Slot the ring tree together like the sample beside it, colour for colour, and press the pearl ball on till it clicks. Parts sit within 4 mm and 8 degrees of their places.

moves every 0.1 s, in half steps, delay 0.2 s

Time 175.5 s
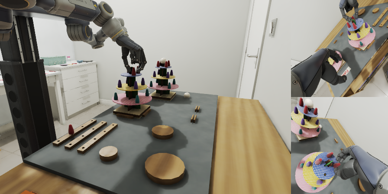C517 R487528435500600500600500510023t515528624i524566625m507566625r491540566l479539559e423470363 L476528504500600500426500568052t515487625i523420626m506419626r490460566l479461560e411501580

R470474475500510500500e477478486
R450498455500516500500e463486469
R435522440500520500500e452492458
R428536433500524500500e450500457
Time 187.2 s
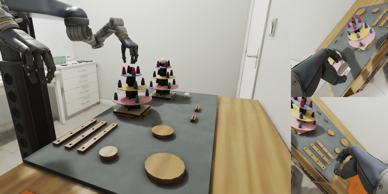C517 R423527373500600500599500489023t515527625i523565625m506566625r490541566l478539559e332504345 L476528504500600500426500568052t515487625i523420626m506419626r490460566l479461560e412501580

hold
R498500500
hold
B500503500
B500513500
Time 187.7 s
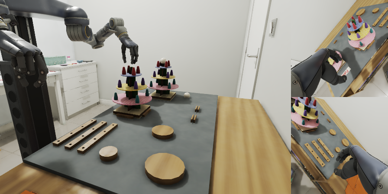C517 R420528370500600501600500495023t515527625i523565625m506566625r490541566l478539559e325508350 L476528504500600500426500568052t515487625i523420626m506419626r490460566l479461560e412501580

B500527500
R503496510498500500500 B500541500
B500551501
B500557501
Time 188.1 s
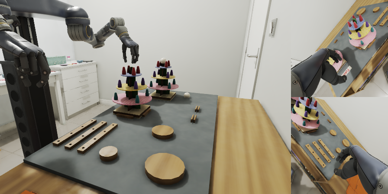C517 R421529373500600501600500495023t515527625i523565625m506566625r490541566l478539559e327508355 L478528507500600501426499568052t515487625i523420626m506419626r490460566l479461560e414501585

B500559501
B500557500
B500551500
B501541500
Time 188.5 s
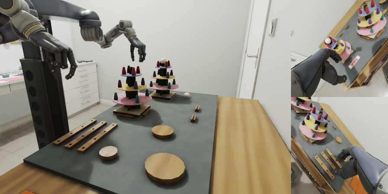C517 R432528398500600500600500495023t515527625i523565625m506566625r490541566l478539559e337508377 L488528532500600500426500567052t515487625i523420626m506419626r490460566l479461560e423501607

B501529501
B500516501
hold
hold
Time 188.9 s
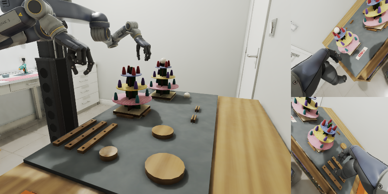C517 R440528416500600499600500495023t515527625i523565625m506566625r490541566l478539559e345508395 L495529550500600500426500567052t515487625i523420626m506419626r490460566l479461560e431501625

hold
hold
hold
hold
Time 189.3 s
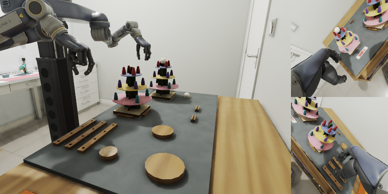C517 R440528415500600500600500495023t515527625i523565625m506566625r490541566l478539559e345508396 L495528549500600501426500567052t515487625i523420626m506419626r490460566l479461560e431501626

hold
hold
hold
L514482495500504500500t500496499i500502499m500503499r500500499e532506497
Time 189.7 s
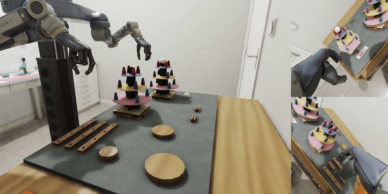C517 R440528416500600500600500495023t515527625i523565625m506566625r490541566l478539559e345508396 L495528550500600500426500567052t515487625i523420626m506419626r490460566l479461560e431501626

L535468487500510500500t501481497i500509499m500510498r500500498l500500498e567506492
L564470476500518500500t500495500i500502500m500503500r500500499l500500499
L587480466500522500500t501482496i499510499m500509498r500499498l500500498
L600490461500526500500t500508501i500498501m500498501r500500501l500500501
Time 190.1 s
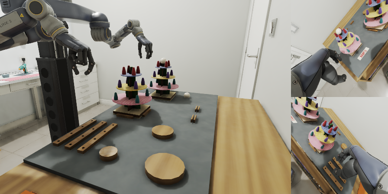C517 R440528416500600500600500495023t515527625i523565625m506566625r490541566l478539559e345508396 L499525549500600500428500570042t515480624i523423625m506424625r490460566l479461559e438502625

L600500459500528498500m500497501e602490457
L594512454500528498500e590494454
L589522450500530498500e587500445
L582534441498530498500e582510437
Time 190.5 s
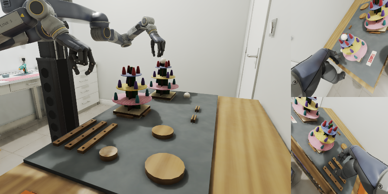C517 R440528416500600500600500495023t515527625i523565625m506566625r490541566l478539559e345508396 L517522542499600500441499581033t515475623i523426625m506427625r490460565l479461559e461499618

L574544436498530498500e574516432
L564552433500532498500e567518428
L554558431500532498500e561520423
L547566428500530498500e553520420
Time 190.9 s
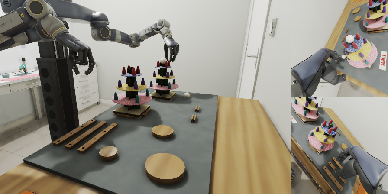C517 R440528416500600500600500495023t515527625i523565625m506566625r490541566l478539559e345508396 L539529528499600500463500593044t515483624i523423626m506424625r490460566l479461560e479500605

L543570427500528498500
L540570429498528498500
L538572433498526498500
L536576437500524498500
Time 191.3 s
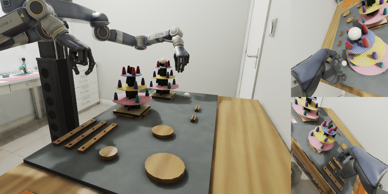C517 R440528416500600500600500495023t515527625i523565625m506566625r490541566l478539559e345508396 L549542514499600501483499599044t515483624i523423626m506424625r490460566l479461560e492505587

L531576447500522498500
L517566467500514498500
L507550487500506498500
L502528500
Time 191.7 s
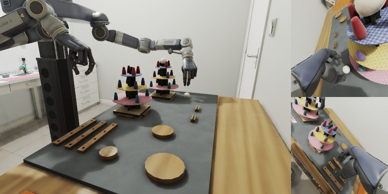C517 R440528416500600500600500495023t515527625i523565625m506566625r490541566l478539559e345508396 L558560498499600500505500600044t515483624i523423626m506424625r490460566l479461560e498509565

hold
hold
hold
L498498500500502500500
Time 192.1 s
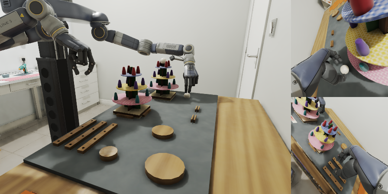C517 R440528416500600500600500495023t515527625i523565625m506566625r490541566l478539559e345508396 L559568496500600500508500600044t515483624i523423626m506424625r490460566l479461560e498511560

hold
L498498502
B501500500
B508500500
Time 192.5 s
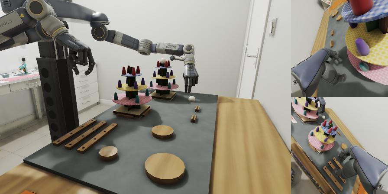C517 R440528416500600500600500495023t515527625i523565625m506566625r490541566l478539559e345508396 L559568496500600500509500600044t515483624i523423626m506424625r490460566l479461560e499511559

B519500500
B525500500
B520500500
hold
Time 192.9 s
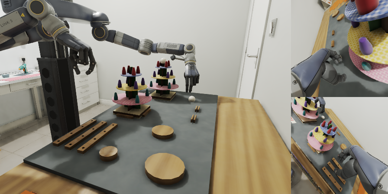C517 R442528415501600500600499495023t515527625i523565625m506566625r490541566l478539559e348508394 L562567495501600500509500600044t515483624i523423626m506424625r490460566l479461560e502511558

hold
hold
hold
hold
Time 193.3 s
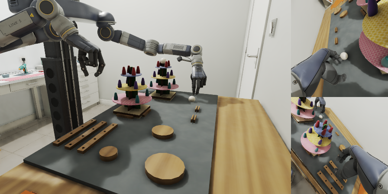C517 R449529412500600500600500496023t515527625i523565625m506566625r490541566l478539559e353508393 L568568492499600501508500600044t515483624i523423626m506424625r490460566l479461560e507511556

hold
hold
hold
hold
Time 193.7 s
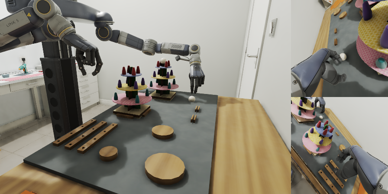C517 R448528412500600500600500495023t515527625i523565625m506566625r490541566l478539559e353508392 L567568493500600500509500600044t515483624i523423626m506424625r490460566l479461560e506511556

hold
L488498479500510500500
L478500456500518500500
L475498448500520500500
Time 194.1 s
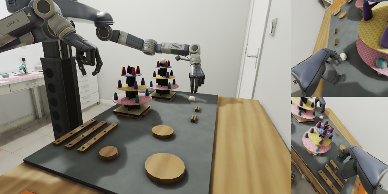C517 R448528412500600500600500495023t515527625i523565625m506566625r490541566l478539559e353508393 L567567493500600500508500600044t515483624i523423626m506424625r490460566l479461560e507511556

L476498458500518500500
L484496477
hold
L498498502
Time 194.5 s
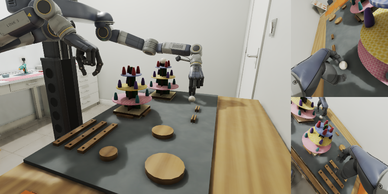C517 R448528412500600500600500495023t515527625i523565625m506566625r490541566l478539559e353508392 L563567483500600500522500598044t515483624i523423626m506424625r490460566l479461560e507510548

hold
L498500500
L501504490498498500500
L504512482498496500500
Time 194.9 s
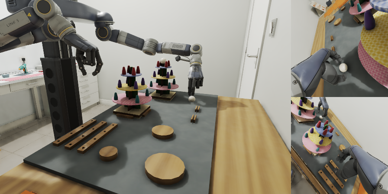C517 R448528412500600500600500495023t515527625i523565625m506566625r490541566l478539559e353508393 L562567482500600500523500597044t515483624i523423626m506424625r490460566l479461560e507510547

L501522486500496500500
L498526496t500495500i500505500m500504500
L498524502t500494500i500506500m500505500
L498520502i500507500m500505500
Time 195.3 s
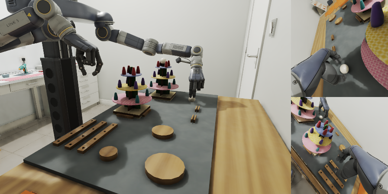C517 R448528412500600500600500495023t515527625i523565625m506566625r490541566l478539559e353508393 L563570479500600500521500598044t515483624i523423626m506424625r490460566l479461560e507510543

L498510502t500496500i500507500m500505500
Lt500496500i500507500m500505500
Lt500499500m500505500
Lt500501500i500501499m500506500
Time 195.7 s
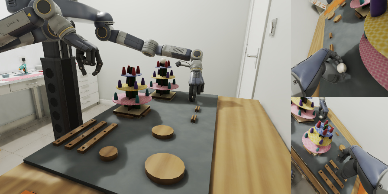C517 R448528412500600500600500495023t515527625i523565625m506566625r490541566l478539559e353508393 L563575479500600500521500598031t515477624i523431626m506430625r490460566l479461560e506512541

Lt500495499i500504499m500501499
Lt501491499i500504499m500501499r500500497l500500497
Lt500493499m500499499
Lm500501499r500500497
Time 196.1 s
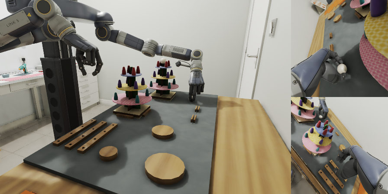C517 R448528412500600500600500495023t515527625i523565625m506566625r490541566l478539559e353508393 L563575479500600500521500598029t515478625i524435626m506434626r490460566l479461560e506512541

Li499504499m500502499r500499498l500499498
L498498504t501495499
hold
Lt502494499r499499499
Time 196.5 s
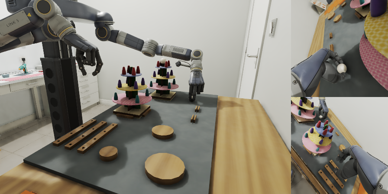C517 R448528412500600500600500495023t515527625i523565625m506566625r490541566l478539559e353508393 L563574479500600500521500598028t514477625i524435626m506432625r491460562l479460556e506512541

hold
hold
L498482502r500500499l501500499
L496462502500496500500
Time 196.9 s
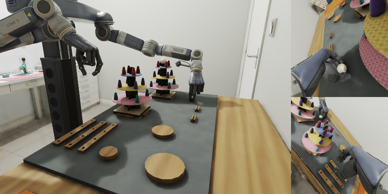C517 R448528412500600500600500495023t515527625i523565625m506566625r490541566l478539559e353508393 L563574479500600500521500598028t515477625i524435626m506433625r490459561l478459555e506512541

L492436499500486498500i499505499r500500499e507486553
L486418497500478500500t501493499
L473408492500472500500
L461408485500468500500
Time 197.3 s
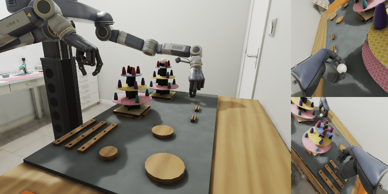C517 R448528412500600500600500495023t515527625i523565625m506566625r490541566l478539559e353508393 L563567479501600500516500599028t515477625i524435626m506433625r490459560l479459555e507510547

L450414479498466500500r500499499l500500499e501474552
L442422475498466500500e502468540
L434432472500464502500e501466530
L432438470500464502500e502464518
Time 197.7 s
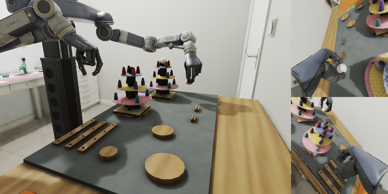C517 R448528412500600500600500495023t515527625i523565625m506566625r490541566l478539559e353508393 L557550476501600500497500600028t515477625i524435626m506433625r490459560l479459554e507505561

L430446470500464502500e503460510
L428452470500464502500
L425456467500464502500
L425460467500464500500
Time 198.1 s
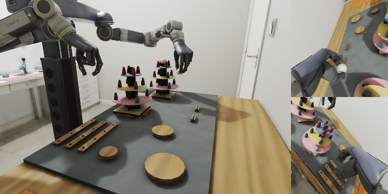C517 R448528412500600500600500495023t515527625i523565625m506566625r490541566l478539559e353508392 L541534469501600500467500594028t515477625i524435626m506433625r490458559l479459554e508497566

L425462467500464500500
L423466465500464502500e507450448
L419468465500464502500
L419468465500464500500
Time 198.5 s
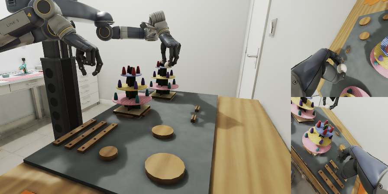C517 R448528412500600500600500495023t515527625i523565625m506566625r490541566l478539559e353508393 L525525461501600501443500582028t515477625i524435626m506433625r490458559l479459554e509488561

L415466462498464500500
L413468462500464502500
L409472462500464502500e479460398
L411480462500468500500e471462399
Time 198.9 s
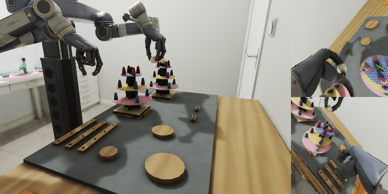C517 R448528412500600500600500495023t515527625i523565625m506566625r490541566l478539559e353508392 L507518453501600500423500564028t515477625i524435626m506433625r490458559l479459554e510478545

L423492467500474500500
L440506475500480500500
L465522487500486500500
L486530499
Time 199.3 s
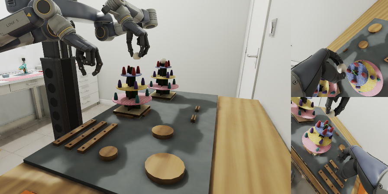C517 R448528412500600500600500495023t515527625i523565625m506566625r490541566l478539559e353508392 L489514444500600501410500544028t515477625i524435626m506433625r490458559l479459554e504471524

L498520504
hold
L498500502
hold
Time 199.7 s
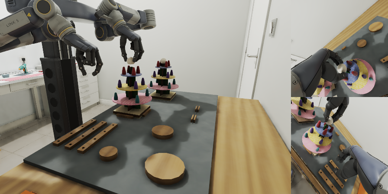C517 R448528412500600500600500495023t515527625i523565625m506566625r490541566l478539559e353508392 L484519442500600501408500539028t515477625i524435626m506433625r490458559l479459554e502473518

L498500502
L500506504498498500500
L500512504
L500512502t500493498m500501500
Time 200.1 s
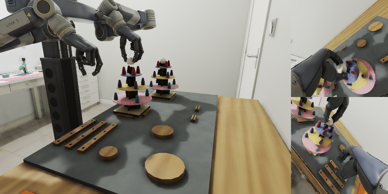C517 R448528412500600500600500495023t515527625i523565625m506566625r490541566l478539559e353508392 L484519442500600501408500539028t515477625i524435626m506433625r490458559l479459554e502473518

L498512502
L498512502
L498512502e502502502
L500506504e500496502
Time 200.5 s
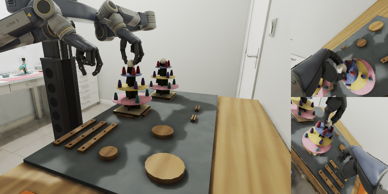C517 R448528412500600500600500495023t515527625i523565625m506566625r490541566l478539559e353508392 L484522442500600500407500538028t515476624i524434626m507432625r490458559l479459554e503475518

hold
hold
hold
Lt501497500i500503499m500501500
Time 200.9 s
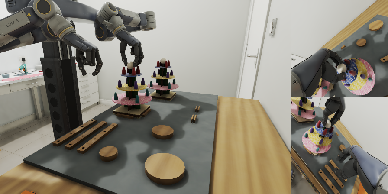C517 R448528412500600500600500495023t515527625i523565625m506566625r490541566l478539559e353508392 L484524442500600500407500538028t515476624i524434626m507432625r490458559l479459554e503475518

L498500502t500500501i500501500m500501500
Lt500501500i500498500m500498500
Lt500502500i500497500m500497500
Lt500503499i500496500m500495500
Lt500502500i500493500r500501502l500500501
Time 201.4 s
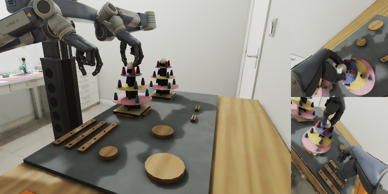C517 R448528412500600500600500495023t515527625i523565625m506566625r490541566l478539559e353508392 L484524442500600500408500538030t514478625i524434626m507432626r490458559l479459554e503475518

Lt501500500i500495500r500500502l500500503
Lr500500503
L500494502r500500503
L498484504l500500502
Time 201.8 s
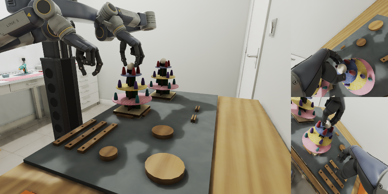C517 R448528412500600500600500495023t515527625i523565625m506566625r490541566l478539559e353508392 L484524442500600500407500538038t515480624i524427626m507427626r490459561l478460555e503475518

L496478504t500491500i500511499m500509499r500501503l501501503
L496478504t500488500i500513499m500513499r500501503
L498482502i500507500m500508500
Lt500496500i500504500m500504500
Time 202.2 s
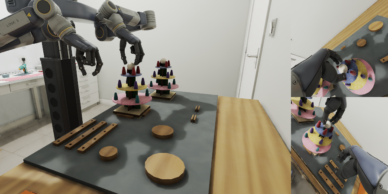C517 R448528412500600500600500495023t515527625i523565625m506566625r490541566l478539559e353508392 L484522442500600500407500538033t515477624i524429626m507429625r490459564l478460558e502474518

Lt500501500i500501500m499500500
Lt500496499i499504499m500503499r500500498l500500499
Lt500498500i500501500m500501500r499500500l500501500
Lt500497499i500502499r500500499
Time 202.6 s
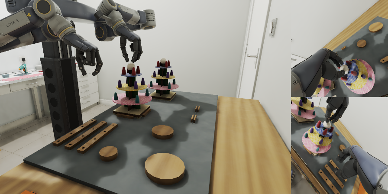C517 R448528412500600500600500495023t515527625i523565625m506566625r490541566l478539559e353508392 L484519442500600500408500538015t515468624i524438625m506438625r490460566l479461559e502473518

Lt500496499i500502500m500502500r500500497l500500498
L500500504t500501500i500499500m500500501r500500501l500500501
Li500499501l500500501
Lm500499500r500500502
hold
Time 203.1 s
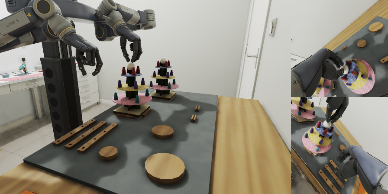C517 R448528412500600500600500495023t515527625i523565625m506566625r490541566l478539559e353508392 L484520442500600500408500538009t515464623i524441625m506440625r490460564l479461558e502473518

hold
L500504504
L500512504
L500514504
L500514502
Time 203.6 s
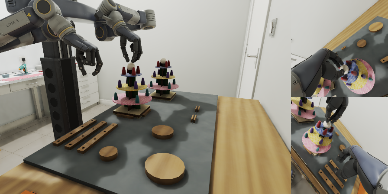C517 R448528412500600500600500495023t515527625i523565625m506566625r490541566l478539559e353508392 L484520442500600500408500538012t515467624i524440626m506440625r490460566l478461560e502473518

L498518502
L496524502500500502500
L496530502i500502499m500501500
L498536504t500494499i499504499m500503499r500500499l501500499
